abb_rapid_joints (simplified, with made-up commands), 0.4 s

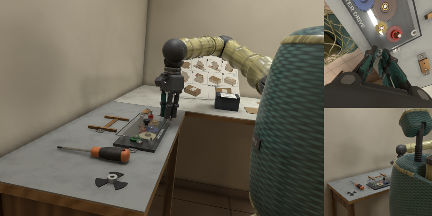R joints 138 73 51 143 -76 -85 -153, 441 -290 51, 0 0 -100, 62 -79 0, 15. Torso joints 450. Base. Camera 405 589 293, 7 -97 -25, -99 -9 9
MoveAbsJ [138.1,72.5,51.5,143.1,-75.7,-84.9,-152.9], v10, fine, tool0;
g_MoveTo 14.9;
Set_torso [449.8];
Set_base [0.0,0.0,0.0];

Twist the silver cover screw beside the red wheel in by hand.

MoveAbsJ [138.2,71.8,51.1,143.4,-75.4,-84.1,-126.3], v20, fine, tool0;
g_MoveTo 7.0;
